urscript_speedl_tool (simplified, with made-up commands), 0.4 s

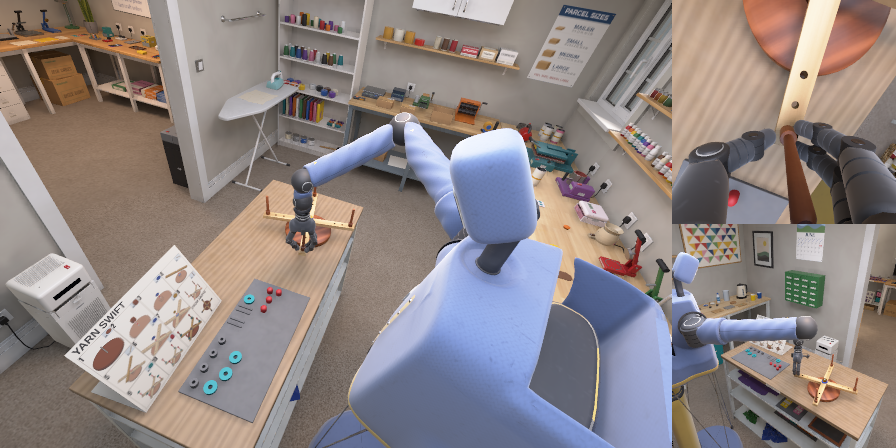R -25 990 975, 4 100 2, 99 -5 13, 20, tips 0 -22 175, 15 22 177, -15 20 177. Base. Camera 1093, 8 65 76, 99 -13 0

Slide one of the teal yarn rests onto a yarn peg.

speedl(in_tool([0.000, 0.002, -0.030, 0.00, 0.00, 0.00]), a=5)
rq_move(209)
set_thumb([0.000, 0.000, 0.000])
set_index([0.000, 0.002, 0.002])
set_middle([0.000, 0.000, 0.000])
set_base([0.000, 0.000, 0.000])
